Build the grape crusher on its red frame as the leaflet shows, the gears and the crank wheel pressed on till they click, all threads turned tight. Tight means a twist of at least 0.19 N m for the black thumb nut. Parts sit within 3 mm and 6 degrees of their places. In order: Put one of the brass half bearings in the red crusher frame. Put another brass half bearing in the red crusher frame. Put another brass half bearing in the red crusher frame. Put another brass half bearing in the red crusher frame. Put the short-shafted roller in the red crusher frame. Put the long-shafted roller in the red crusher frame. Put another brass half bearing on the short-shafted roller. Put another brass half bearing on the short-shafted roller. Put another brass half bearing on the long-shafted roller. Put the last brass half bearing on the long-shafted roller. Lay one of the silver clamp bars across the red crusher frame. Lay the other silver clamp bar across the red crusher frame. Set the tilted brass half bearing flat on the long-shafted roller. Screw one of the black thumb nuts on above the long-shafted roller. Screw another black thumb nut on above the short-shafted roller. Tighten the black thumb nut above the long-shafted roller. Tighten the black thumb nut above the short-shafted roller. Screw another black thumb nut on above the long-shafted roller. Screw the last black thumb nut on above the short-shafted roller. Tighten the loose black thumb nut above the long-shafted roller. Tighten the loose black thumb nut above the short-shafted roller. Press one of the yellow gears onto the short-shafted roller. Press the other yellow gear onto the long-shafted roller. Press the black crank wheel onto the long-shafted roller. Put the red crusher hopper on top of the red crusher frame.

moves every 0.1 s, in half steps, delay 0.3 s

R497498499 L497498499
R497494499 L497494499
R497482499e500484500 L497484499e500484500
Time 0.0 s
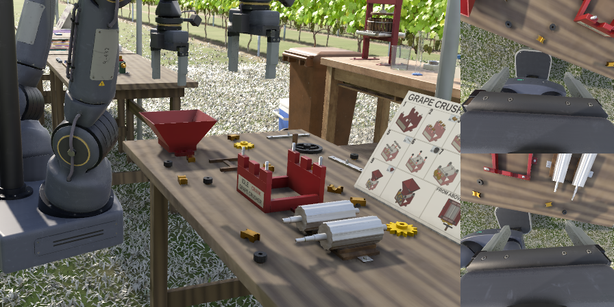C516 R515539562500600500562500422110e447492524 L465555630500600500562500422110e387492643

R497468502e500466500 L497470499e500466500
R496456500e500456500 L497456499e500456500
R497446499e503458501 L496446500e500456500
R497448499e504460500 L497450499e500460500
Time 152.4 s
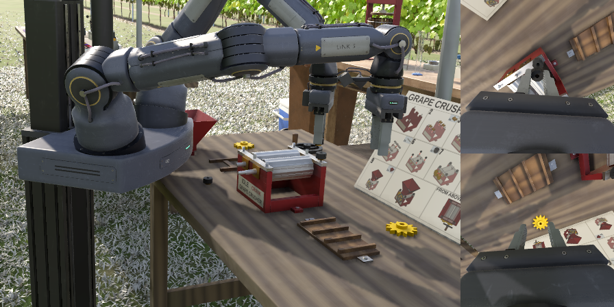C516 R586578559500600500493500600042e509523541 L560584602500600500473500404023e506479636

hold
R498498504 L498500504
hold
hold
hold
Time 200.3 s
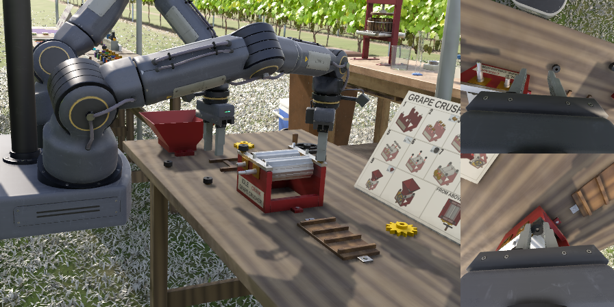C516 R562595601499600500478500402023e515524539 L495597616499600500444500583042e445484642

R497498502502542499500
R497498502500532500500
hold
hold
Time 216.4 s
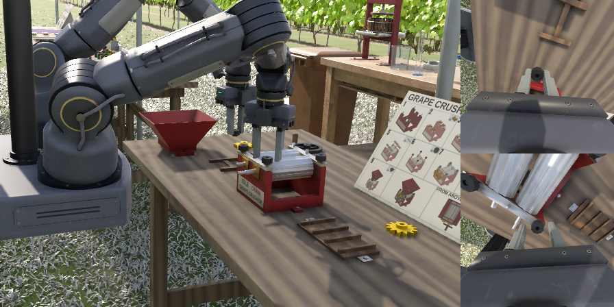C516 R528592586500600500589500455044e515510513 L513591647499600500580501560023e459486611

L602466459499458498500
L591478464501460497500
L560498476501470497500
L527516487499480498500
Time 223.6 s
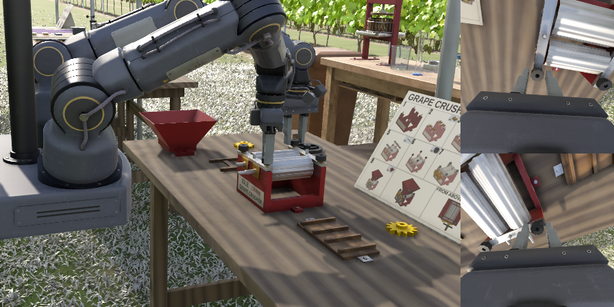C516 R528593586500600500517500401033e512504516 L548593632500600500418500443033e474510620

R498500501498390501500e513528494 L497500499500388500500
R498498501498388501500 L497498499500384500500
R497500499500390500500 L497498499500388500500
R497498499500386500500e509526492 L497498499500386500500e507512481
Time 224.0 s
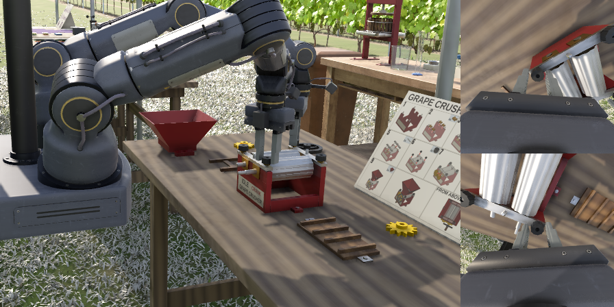C516 R528593586500600500585500448033e514509513 L548593632500600500489500401033e475511617

R497498499500388500500 L497498499500386500500
R499500498500392500500 L498500501500388500500
R498500501500388500500e508524495 L497500502500386500500
R498498501500386500500 L496498500502386499500
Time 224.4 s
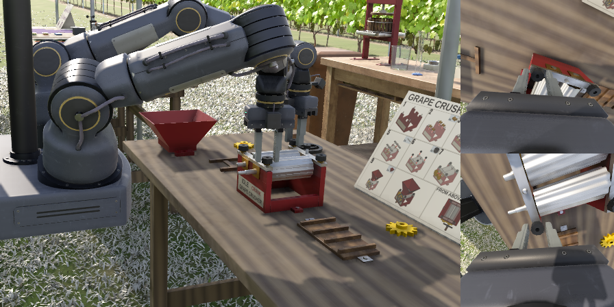C516 R528593586500600499596500528033e517514512 L548593632499600500568500426033e476511613

R497498499500388500500e508524497 L497498499502388499500
R497498499500390500500 L497498499500388500500
R497500499498388501500e506522498 L497498499500384500500
R497500499498390501500 L497500499502386499500
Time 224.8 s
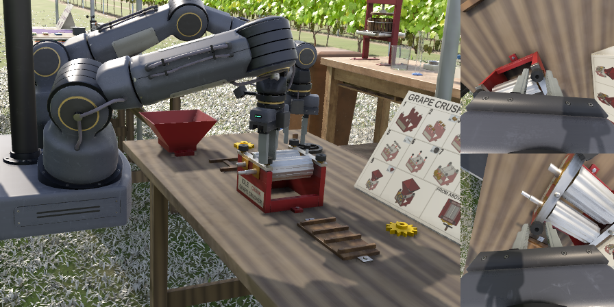C516 R528593586500600500544500590033e518519510 L548593632500600500600500502033e476512609

R498498501500386500500e506524498 L497500499502386499500
R498498501500390500500 L497498502500390500500
R497500499500390500500 L498498501500388500500
R498500501501396502500e503516498 L497498499502394499500e505514485
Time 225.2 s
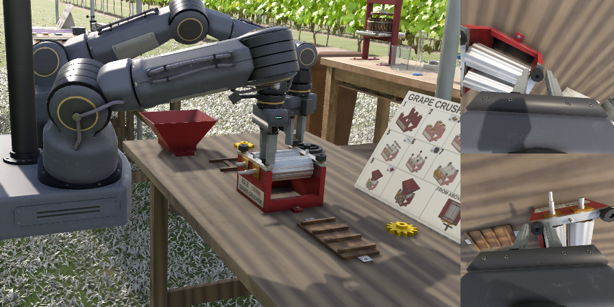C516 R528593586500600499461501592033e519523510 L548594632499600500563500578033e477514606

R497498499501438502500 L497498499502436499500
R497498499500478500500 L497498499500478500500
hold
hold
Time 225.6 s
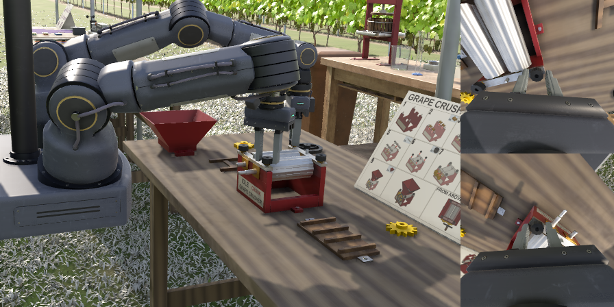C516 R528593586500600500408500539033e520526509 L548593632499600501490499599033e478515603

R497498499500510500467 L496500500500510500467
R497498499500526500500 L496500500500526500500
R497498499500560500500e499496503 L498498501499562498500
R498498501499594498500 L498498501499594498500
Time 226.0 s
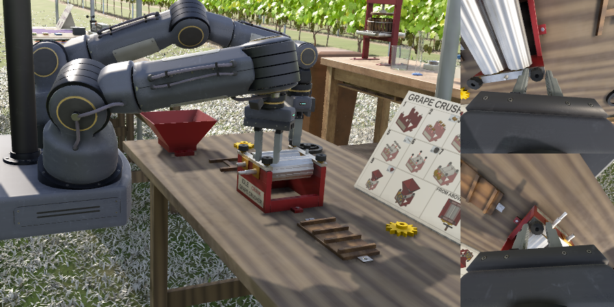C516 R528593586500600499407500536033e520526509 L548593632499600500487500599033e478516603

R498500501499608498500e498490504 L497498499500608500500
R498500501502610499500 L497498499500612500500
R498500501501612497500e496484505 L498498501500614500500
R498500501499614498500 L497498502500614500500
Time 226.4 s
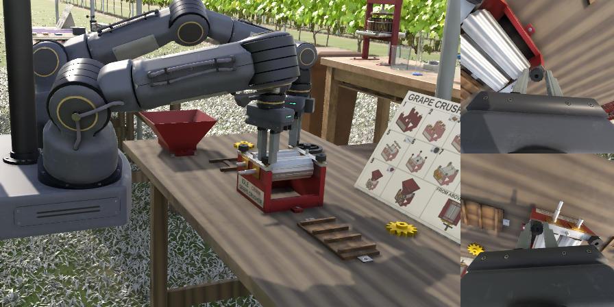C516 R528593586500600499437501578022e520524510 L548593632500600500539500592033e477514605

R498500501500612500500e496488505 L497498499500614500500
R498500501499610498500 L498498501498614501500
R497500499499612498500e496486505 L497498499498614501500
R498500501499610498500 L497498499500612500500
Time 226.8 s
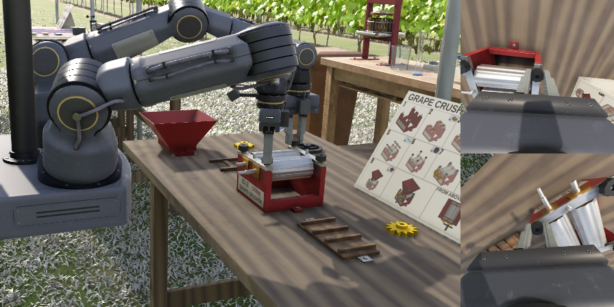C516 R528593586500600499516501599022e519521510 L548593632500600500595500532024e477513608

R497500499499612498500e494484506 L496498500500614500500e500500512
R498500501501610497500 L496498500498612501500
R498500501501612497500 L496498500498612501500
R498500501501614497500e493482507 L496498500500614500500
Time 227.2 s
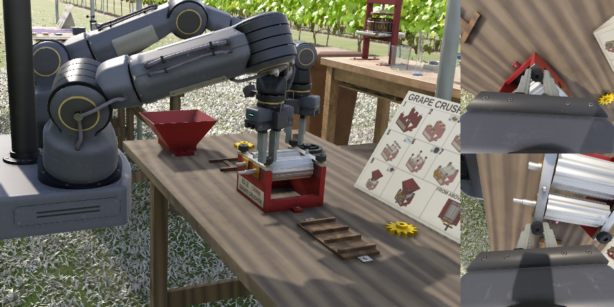C516 R528593586500600499584501554022e518517511 L548593632500600500586500448023e476512611

R498500501499612498500 L496498500500616500500
R497500499499612498500 L496498500498614501500
R497500499499612498500e492480510 L496498500498612501500
R497500499499612498500 L497498502500614500500
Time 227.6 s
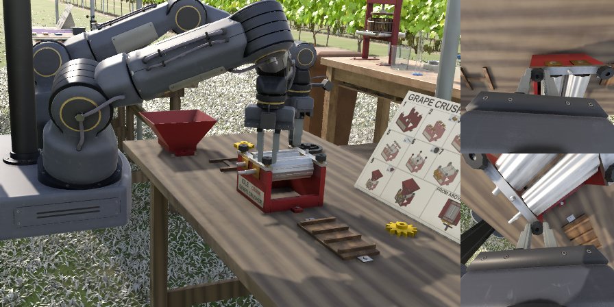C516 R528593586499600499596500473022e516513512 L549594632500600500518500402023e475511614

R497500499499610498500e490480514 L497498502500614500500
R497500499499608498500 L497498502498612501500
R497500499499612498500e489482516 L497498502500612500500
R497500499499612498500 L497498502500612500500
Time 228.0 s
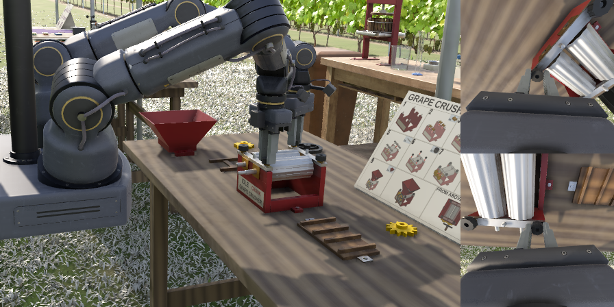C516 R528593586499600500544500410022e514507514 L549594632500600500437500423023e475510618

R497500499499610498500 L497498502500612500500e503508512
R498500501497610499500e489482519 L497498502500614500500
R498500501499612498500 L498498504500614500500
R498500501499612498500e486482519 L498498504500614500500
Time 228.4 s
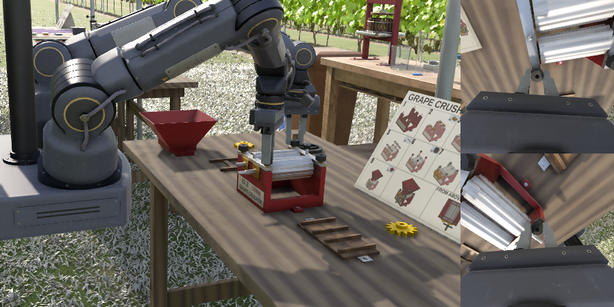C516 R528593586500600500463500407022e511502517 L548594632500600500400500496023e474511622

R498500501500610500500 L498498504500612500500
R498500501499602498500 L498498504500604500500
R498500501499564498500 L498498504500564500500
L499498503500524500500
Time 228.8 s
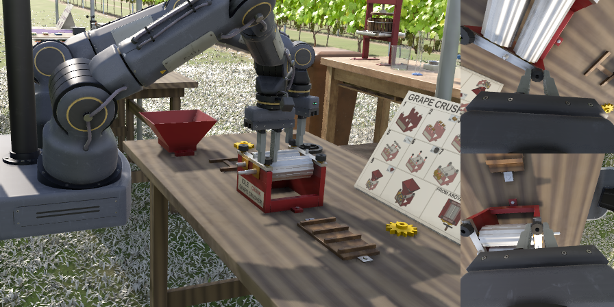C516 R528593586500600500406500466022e508498520 L548594632500600500432500574023e473511625

R498498501500504500500
hold
hold
R498498501500490500511e507508496 L499498503500490500510
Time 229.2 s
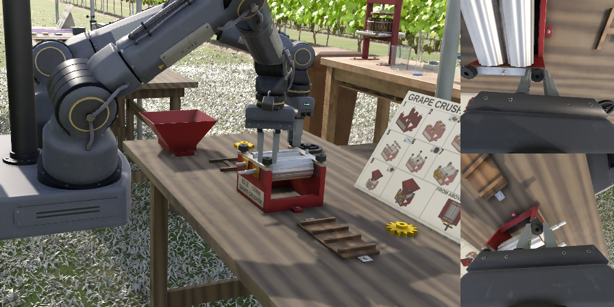C516 R528593586500600499400500505022e505494523 L548594632500600500466500594023e473512627

R498498501500474500500e510512494 L499498503500474500500
R498498501500438500500 L499498503502438499500
R498498501500406500500 L498498501500402500500
R498498501500390500500e520526483 L496500498500386500500
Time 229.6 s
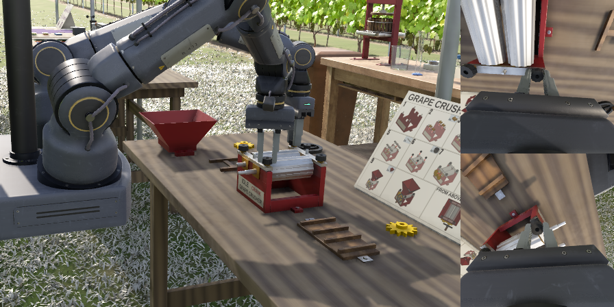C516 R528593586500600499400500500022e505495523 L548594632499600500462500592023e473512627

R497500499500388500500 L496500498500386500500
R498500497500390500500 L496498498500388500500
R497500499500388500500e517528486 L497498499500388500500
R497500499498390501500 L497498499502388499500
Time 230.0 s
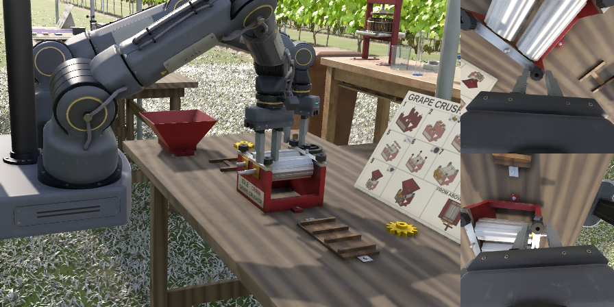C516 R528593587500600499423500436033e508498520 L548594633500600500410500544033e474512625

R499498498498390501500 L499498498502386499500
R497498499500390500500e514528489 L497498499500388500500e508506479
R497500499500390500500 L496500500500388500500
R497500499498390501500 L497498499500388500500
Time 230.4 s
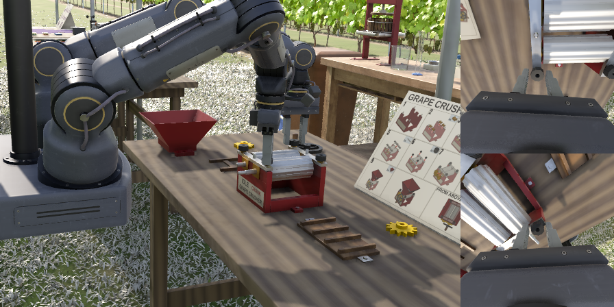C516 R528593586500600499497499400033e512503517 L548594632500600500408500461033e474511622

R497498499498388501500e513528491 L497498499500386500500
R498498501501388502500 L497498499500388500500
R500498500501388502500 L497498499500386500500
R498498501500388500500e511526495 L497498499500386500500
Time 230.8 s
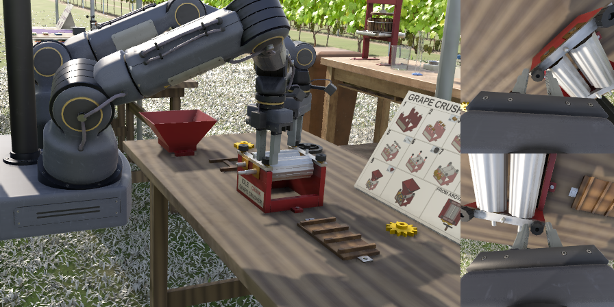C516 R528594586500600499572499430033e514508514 L548594633500600500468500405033e475511617

R497500499500388500500 L497500499500386500500
R497500499500388500500 L497498499500386500500
R497498499500388500500e508524497 L498498501500386500500
R497498499500388500500 L497498502502386499500
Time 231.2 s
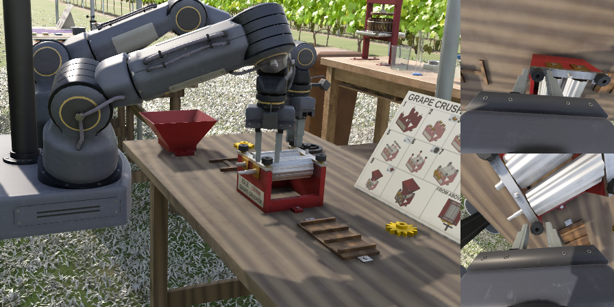C516 R528593586500600500600500507033e516514512 L548594632500600500550500414033e476511614

R497500499500388500500e508524497 L497500499502386499500
R498498501500390500500 L497498499500388500500
R497500499500388500500e506522498 L496498500500386500500e506514484
R498498501500388500500 L496498500500386500500
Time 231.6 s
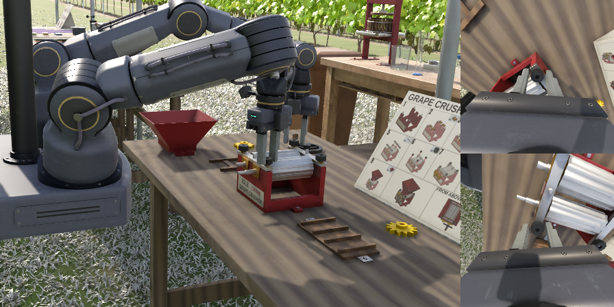C516 R528593586500600499561501579033e518518511 L548594632500600500598500481033e476512611

R497498499500388500500e506522498 L497500499500388500500
R498498501500388500500 L498498501500386500500
R497500499500390500500e504520500 L497498499502386499500
R497498499500390500500 L497498499502388499500
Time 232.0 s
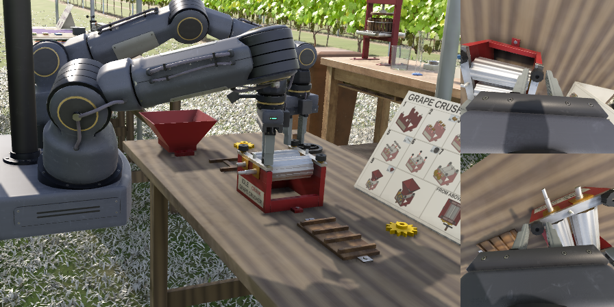C516 R528593586500600499482501598033e519522510 L548594632499600500578501562033e477513607

R497498499500398500500e503516498 L497500499500398500500
R498498501500434500500 L497498499500432500500
R498500501498476501500
hold
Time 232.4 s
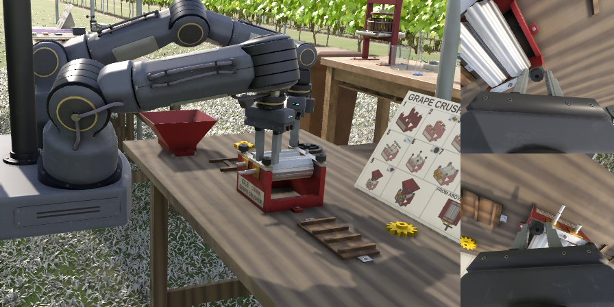C516 R528593586500600500415501553033e520526509 L548594632500600500506500600033e478515604

R497498499500500500500
R497498499502502499467 L498498501500502500467
R497498499502510499500 L498498501500510500500
R498498501500524500500 L496500500500524500500
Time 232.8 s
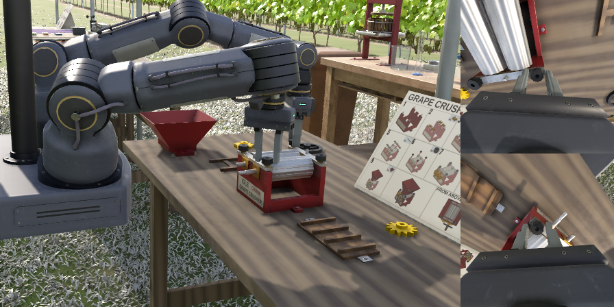C516 R528593586500600499406500535033e520527509 L548594632499600500486500599033e478516603

R498500501500560500500e499494506 L496500500499560498500
R498500501499594498500e498490504 L497498502500594500500
R497500499499608498500 L497500502500610500500
R497500499499610498500e498490504 L497500502500612500500
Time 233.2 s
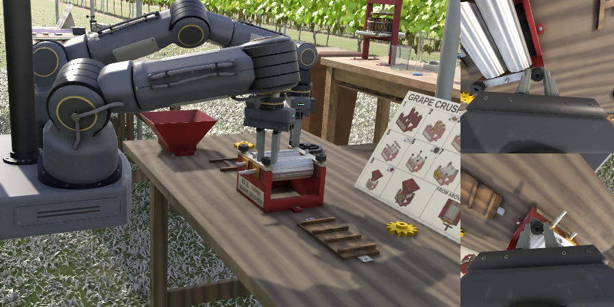C516 R528593586500600500413500549022e520526509 L549594632500600500501500600023e478516604

R497500499499612498500 L497500502500616500500
R497500499499612498500 L497500502498614501500e498502515
R497500499499612498500 L497500502500614500500
R497500499499610498500e496486505 L497500502500612500500
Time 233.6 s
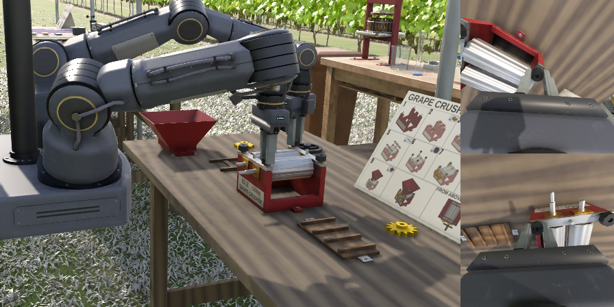C516 R528593586500600500475500597022e520523510 L548594632500600500573500568023e477514606

R497500499499614498500 L497500502498614501500
R497500499499610498500e495486508 L497500502500612500500
R498500501499612498500 L497500502500616500500
R498500501500612500500 L497500502500616500500
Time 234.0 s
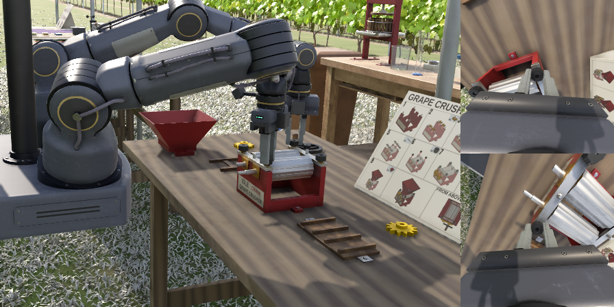C516 R528594586500600500555500584022e518520510 L548594632500600500599500489023e476512609

R498500501500610500500e494484509 L497500502500612500500
R498500501499610498500 L497500502500610500500
R498500501499610498500e494484509 L497500502500610500500
R498500501500610500500 L498500501500612500500
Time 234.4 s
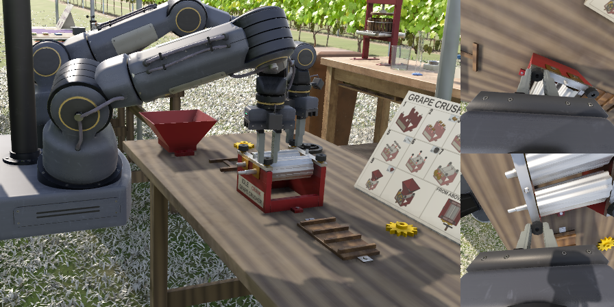C516 R528594586500600500599500514022e517515512 L548594632500600500556500417023e476511613

R498500501499612498500 L498500501500614500500e500506512
R498500501499612498500 L498500501500614500500
R498500501501610497500e492482510 L498500501500612500500
R498500501501612497500 L498500501500614500500
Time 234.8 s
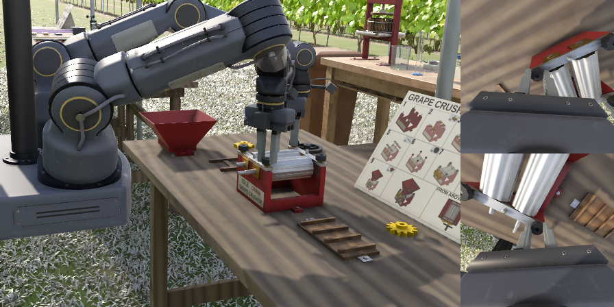C516 R528594586500600499577500436022e515511513 L548594632500600500475500403023e475511617

R498500501499610498500 L498500501500612500500
R498500501499612498500e488480515 L498500501500614500500
R498500501499612498500 L497500502500614500500
R498500501499610498500e486480516 L497500502498612501500
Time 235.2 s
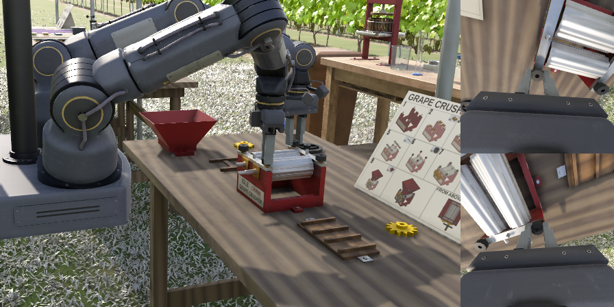C516 R528594586500600499504499400022e513506515 L548594632500600500411500455023e475511620

R498500501499610498500 L497500502498612501500
R497500499499610498500e486480519 L496500500500612500500
R497500499499612498500 L496500500500614500500
R497500499499606498500e486484519 L496500500500608500500
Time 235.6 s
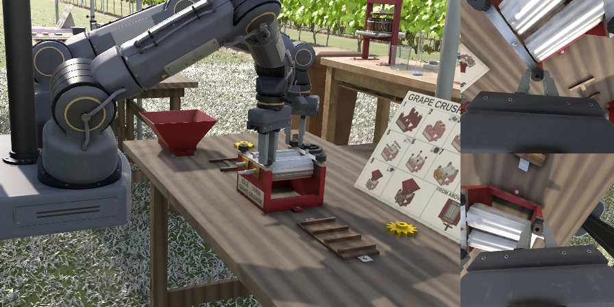C516 R528594586499600500428499431022e510501518 L548594632500600500408500538023e474511624

R497500499499564498500 L497500502500564500500
L497500502500522500500
hold
hold
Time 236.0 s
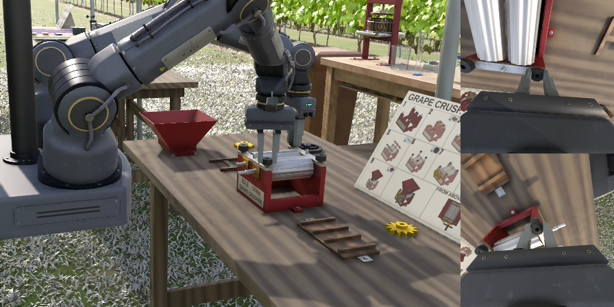C516 R528594586500600500400500501022e506496522 L548594632500600500462500592023e473512627

R497500499499490498511 L497500502500488500510
R497500499499474498500 L497500502500472500500
R497500499499440498500 L497498502500438500500
R497500499500406500500e517522486 L497498502500404500500
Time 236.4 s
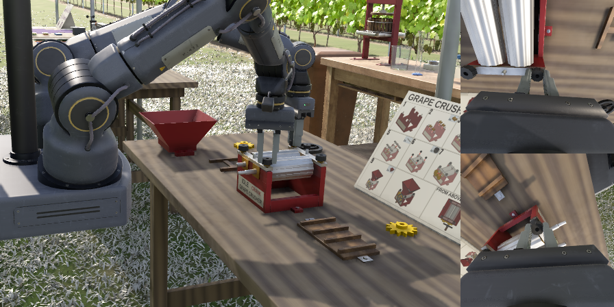C516 R528594586500600500400500504022e506496522 L549594632500600500465500594023e473512627

R498498501500390500500 L497498502500388500500
R500498500500392500500e519526485 L498500497500388500500
R499498498500392500500 L496500498500388500500
R499498498500390500500e516528488 L498498497500386500500e506502475
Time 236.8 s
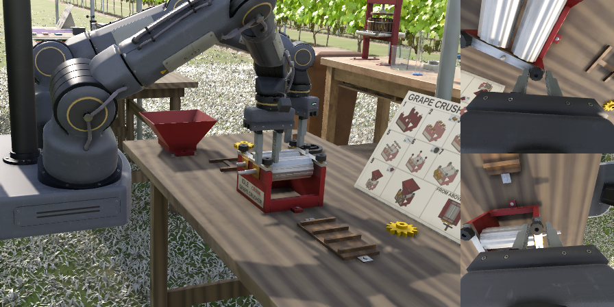C516 R527594586500600500412499453033e508498520 L548594633500600500422500562033e473512626

R497498499500388500500 L497498499500386500500
R498500501500388500500e515528490 L497498499500388500500
R498500501500388500500 L497498499500386500500
R499500498498390501500e513526491 L497498499501388502500
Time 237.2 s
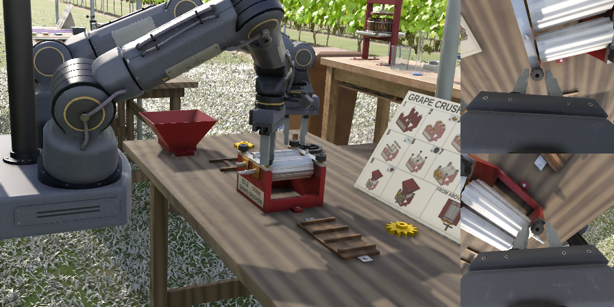C516 R528594586500600500475500403033e511503517 L548594632500600500402500482033e474511622

R497498499500388500500 L497498499501388502500
R497498499500390500500e512526492 L497498499502388499500
R497498499500390500500 L497500499502386499500
R497500499500388500500e511528495 L497498499500386500500
